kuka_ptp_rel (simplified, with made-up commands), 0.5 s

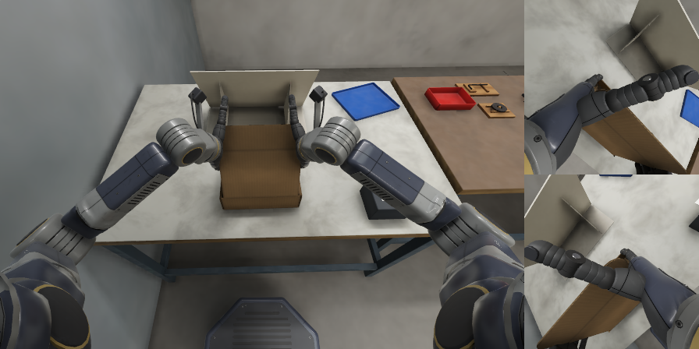R joints 40 54 -79 107 38 -75 138, 523 -34 988, 31 80 -51, 50 -60 -63, 96, tips 122 1 31, 27 143 97, 3 153 103, -17 144 98, -40 127 80. L joints 42 51 -78 107 38 -75 136, 525 47 985, 33 -81 -49, -47 -59 65, 96, tips 122 -2 32, 27 -143 97, 4 -153 102, -18 -145 97, -43 -122 86. Torso joints 611. Base. Head 0 55. Camera 105 0 1461, 57 0 -82, 0 -100 0

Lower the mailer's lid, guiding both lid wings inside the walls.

R: PTP_REL {A1 -12.22, A2 6.72, A3 7.32, A4 -21.48, A5 15.25, A6 -7.99, A7 -3.18}
R: SET_middle({middle_x 4.1, middle_y 5.7, middle_z -6.6})
R: SET_ring({ring_x 0.0, ring_y 2.1, ring_z -1.5})
R: SET_little({little_x -4.6, little_y 0.7, little_z -2.6})
L: PTP_REL {A1 -12.14, A2 7.00, A3 6.54, A4 -20.08, A5 12.92, A6 -7.99, A7 0.17}
L: GRIP(95.5)
L: SET_ring({ring_x 1.1, ring_y 0.5, ring_z 0.7})
L: SET_little({little_x 9.7, little_y -2.2, little_z -0.2})
